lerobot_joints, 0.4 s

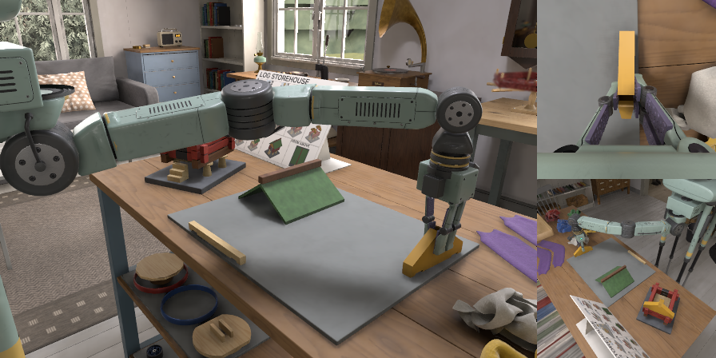R joints 14 99 97 44 79 92 -54, 786 -405 860, 0 0 -100, -6 -100 0, 20. Torso joints 619. Base. Camera 112 -749 1253, 58 73 -37, 78 -62 0
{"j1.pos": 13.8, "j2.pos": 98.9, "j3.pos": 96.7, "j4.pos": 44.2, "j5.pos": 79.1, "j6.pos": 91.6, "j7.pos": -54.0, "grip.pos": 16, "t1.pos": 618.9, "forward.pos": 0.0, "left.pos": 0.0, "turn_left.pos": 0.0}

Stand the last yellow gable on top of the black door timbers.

{"j1.pos": 14.7, "j2.pos": 100.9, "j3.pos": 96.0, "j4.pos": 42.2, "j5.pos": 78.3, "j6.pos": 94.0, "j7.pos": -53.0, "grip.pos": 8, "t1.pos": 618.9, "forward.pos": 0.0, "left.pos": 0.0, "turn_left.pos": 0.0}
